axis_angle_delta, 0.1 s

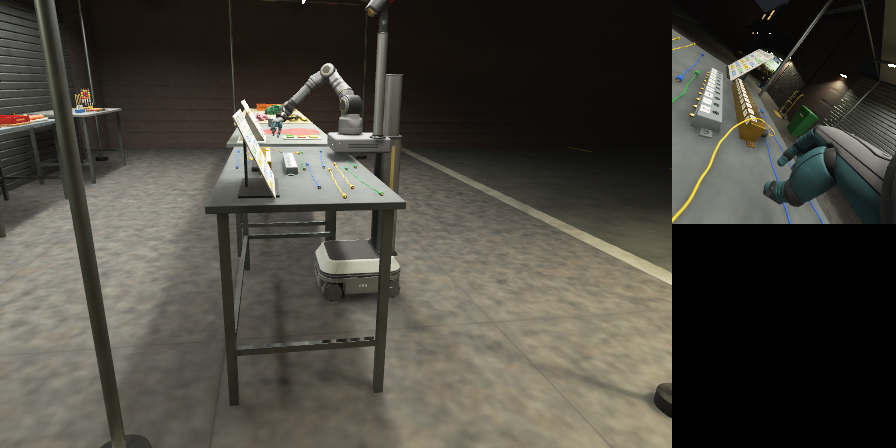R 472 -61 930, 11 36 -93, 62 70 35, 14, tips 12 21 105, 13 58 105, 5 36 62. Base. Camera 526 2427 1203, -15 -94 -31, -99 15 2

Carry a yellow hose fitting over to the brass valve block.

position: -3.1 -0.7 -1.3; rotation: 0.45 0.79 -0.42 17.8; gripper: 1.4; thumb: 0.0 0.0 0.0; index: 0.0 0.0 0.0; middle: 0.0 0.0 -0.1
base: 0.0 0.0 0.0
